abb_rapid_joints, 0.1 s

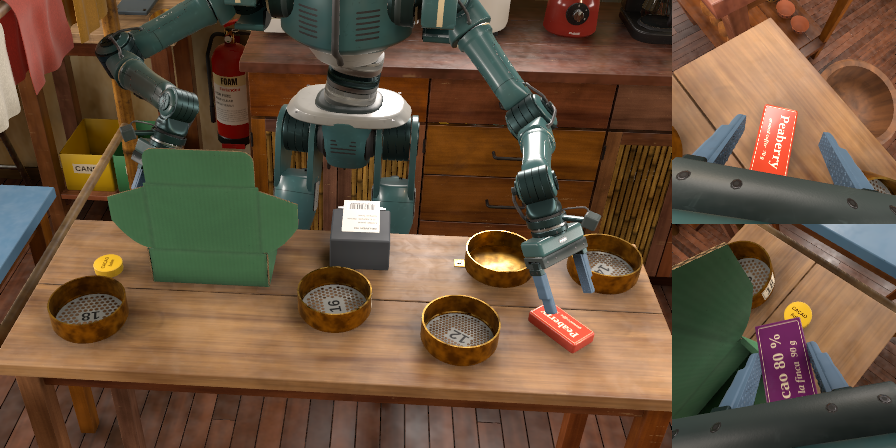R joints 54 54 -63 108 -142 87 80, 520 -314 131, 44 -28 -85, -53 -85 0, 54. L joints 40 40 -24 68 -159 76 50, 598 504 91, 38 39 -84, 72 -69 0, 88. Torso joints 477. Base. Camera 1724 286 1010, -80 -14 -58, -18 98 1
T_ROB_R: MoveAbsJ [53.6,53.7,-63.0,107.6,-141.7,87.4,80.0], vmax, fine, tool0;
T_ROB_R: g_MoveTo 54.3;
T_ROB_L: MoveAbsJ [39.6,40.3,-23.7,68.4,-158.8,76.0,50.2], vmax, fine, tool0;
T_ROB_L: g_MoveTo 88.0;
Set_torso [477.1];
Set_base [0.0,0.0,0.0];

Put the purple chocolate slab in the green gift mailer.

T_ROB_R: MoveAbsJ [54.6,52.1,-64.5,108.9,-139.9,81.2,68.0], vmax, fine, tool0;
T_ROB_R: g_MoveTo 45.0;
T_ROB_L: MoveAbsJ [40.1,40.2,-24.3,67.8,-158.9,76.2,50.5], vmax, fine, tool0;
